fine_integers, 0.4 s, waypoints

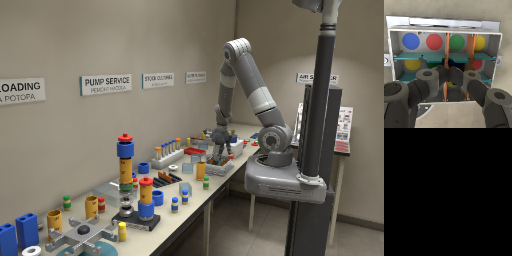R 334 -370 70, 8 -13 -99, -24 -96 10, 0, tips 0 -11 175, 30 100 174, 0 8 177, -30 108 170. Base. Camera 139 1222 595, 21 -95 -22, -97 -22 3
33413,-36987,6962,29996,-3622,1379,0,0,-1128,17474,3034,10000,17448,0,781,17704,-3034,10816,17019,0,0,0

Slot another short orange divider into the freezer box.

33468,-36945,6572,29999,-3632,1396,0,0,300,16790,3034,9963,17467,0,-1559,16427,-3034,10900,16951,1,0,0
